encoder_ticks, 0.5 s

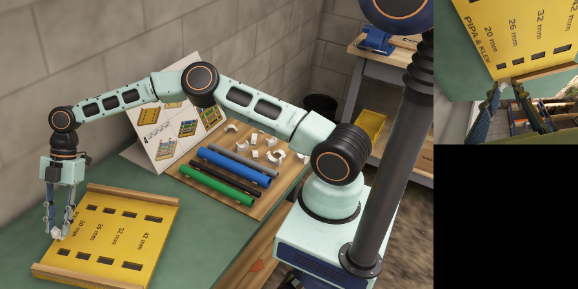R joints 4 76 55 53 -26 64 -80, 625 329 119, -15 47 -87, -95 -30 0, 31. Torso joints 430. Base. Camera -70 749 943, 38 -69 -61, -87 -50 2
2093,2916,2673,2648,1757,2778,1139,31,430,0,0,2048

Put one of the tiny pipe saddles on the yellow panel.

2085,2930,2666,2644,1752,2763,1130,22,430,0,0,2048
